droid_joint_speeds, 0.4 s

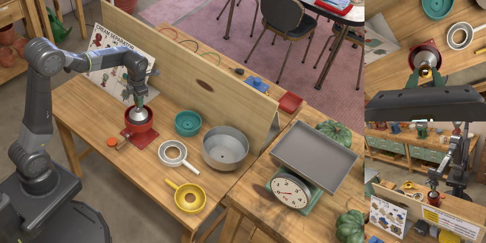R joints 12 29 80 0 71 -166, 528 -167 232, 0 0 -100, -43 -90 0, 33. Torso joints 423. Base. Camera -333 -876 1423, 56 31 -76, 55 -84 6

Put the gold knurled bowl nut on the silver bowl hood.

[0.00, 0.01, 0.01, 0.00, -0.02, 0.00, 0.80, 0.000, 0.000, 0.000, 0.000]
